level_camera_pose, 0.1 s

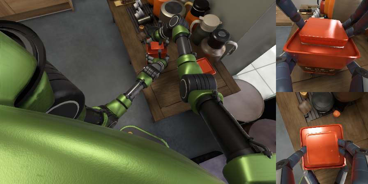R 118 712 611, -1 94 33, 100 -1 6, 75, tips 0 -45 144, 12 47 146, -12 47 145. L 124 772 574, -7 50 86, 100 0 8, 113, tips 0 64 146, 12 -67 146, -12 -66 147. Camera 858, 0 93 37, 100 0 0
R530678403499594533600499506075t500500500i500500500m500500500 L531693393493550586600500508113t500500500i500500500m500500500

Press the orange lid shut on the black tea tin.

R530681402498595532600500506060t500529495i500474497m500474498 L531693393493550586600500508099t500492501i500508502m500508502
